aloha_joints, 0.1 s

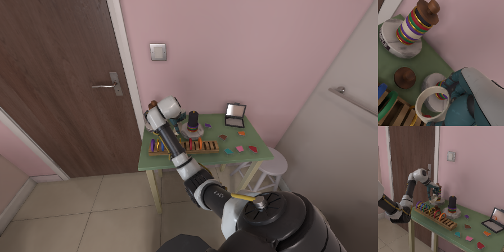R joints 35 13 94 -18 -98 21, 536 -405 156, -13 -19 -97, 79 -61 1, 42, tips 15 8 124, 15 86 125, 6 45 63, -10 41 57, -22 41 51. Torso joints 302. Head -41 38. Camera 91 -60 650, 55 -52 -66, -66 -75 4
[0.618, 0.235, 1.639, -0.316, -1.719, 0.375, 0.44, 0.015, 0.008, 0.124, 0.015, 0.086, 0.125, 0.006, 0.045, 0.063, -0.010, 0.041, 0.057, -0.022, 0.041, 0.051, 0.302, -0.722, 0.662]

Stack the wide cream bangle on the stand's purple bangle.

[0.594, 0.407, 1.703, -0.018, -1.703, 0.515, 0.28, 0.016, 0.026, 0.123, 0.016, 0.070, 0.124, 0.006, 0.045, 0.063, -0.010, 0.042, 0.057, -0.021, 0.042, 0.051, 0.302, -0.721, 0.661]
